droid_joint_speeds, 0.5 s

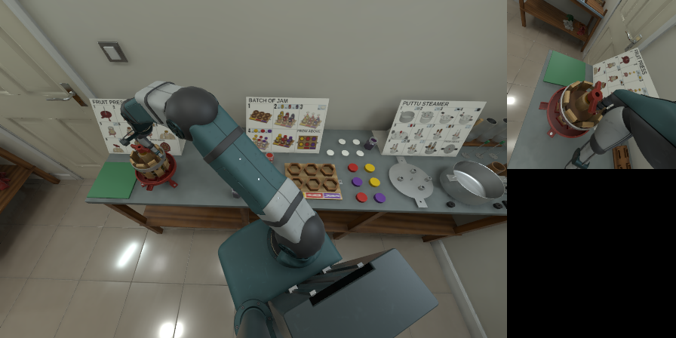R joints -29 46 76 37 0, 614 322 254, -25 -14 -96, 84 46 -29, 74, tips 15 -12 123, 14 110 122, 6 43 74. Torso joints 753. Base. Head -25 58. Camera 3 144 891, 48 -22 -85, -42 -91 0

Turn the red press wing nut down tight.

[-0.14, 0.18, -0.33, 0.15, 0.01, 0.25, 0.000, 0.000, 0.000, 0.002, -0.004, 0.000, 0.000, 0.000, 0.000, 0.000, 0.000, 0.000, 0.000, 0.00, 0.00]
